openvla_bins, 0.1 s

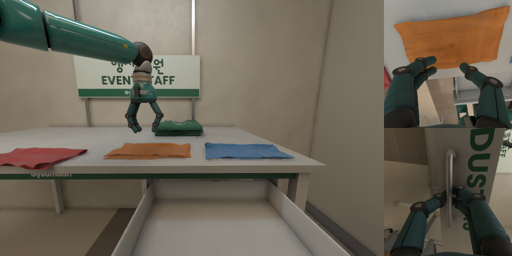R 69 296 73, -15 9 98, -4 -100 8, 0, tips 0 -3 144, 12 4 146, -12 2 145. L -161 0 444, 1 99 16, 99 2 -17, 45, tips 0 32 145, 12 -30 146, -12 -30 147. Base. Head 0 9. Camera 959, 0 -99 -15

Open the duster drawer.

128 127 132 128 128 128 0 128 128 128 128 128 128 128 128 128 128 128 128 128 128 128 91 128 128 128 128 128 128 128 128 128 128 128 128 128 128
